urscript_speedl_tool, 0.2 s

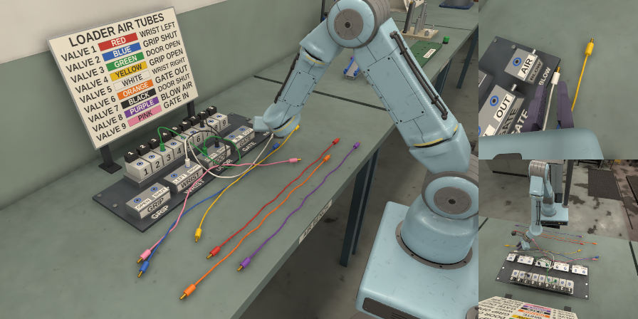R 105 569 997, 4 61 79, 100 3 -7, 18. Base. Camera 1472, -2 57 82, 100 3 0

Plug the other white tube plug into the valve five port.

speedl(in_tool([0.016, -0.028, 0.030, -0.05, 0.03, 0.59]), a=5)
rq_move(229)
set_base([0.000, 0.000, 0.00])
